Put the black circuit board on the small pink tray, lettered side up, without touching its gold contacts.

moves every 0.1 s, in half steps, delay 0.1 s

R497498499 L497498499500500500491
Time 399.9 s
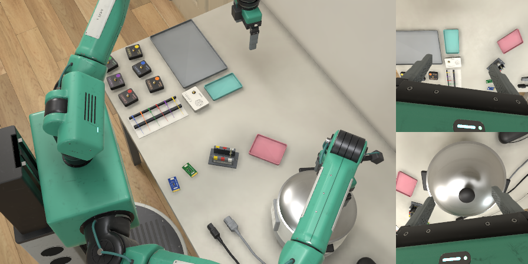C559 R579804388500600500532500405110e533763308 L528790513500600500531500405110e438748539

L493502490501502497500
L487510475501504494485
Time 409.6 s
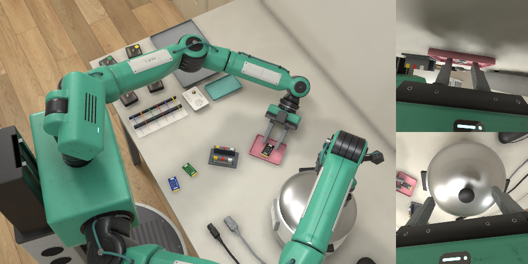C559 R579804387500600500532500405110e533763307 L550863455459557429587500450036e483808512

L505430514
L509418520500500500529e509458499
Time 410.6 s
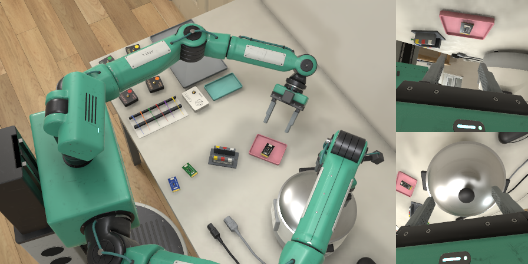C559 R579804388500600500532500405110e533763308 L553843460459557429587500450065e483799513

hold
L497498499
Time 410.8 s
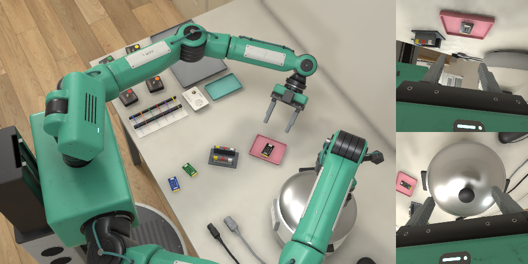C559 R579804388500600500532500405110e533763308 L553843461459557429587500450065e483799513

hold
hold
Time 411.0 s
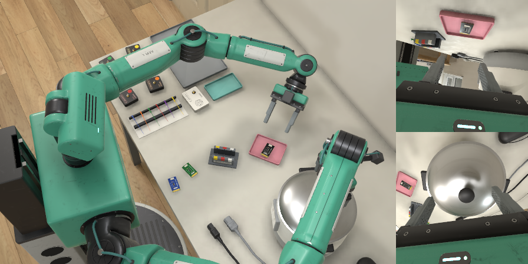C559 R579804388500600500532500405110e533763308 L553843460459557429587500450065e483799513

done
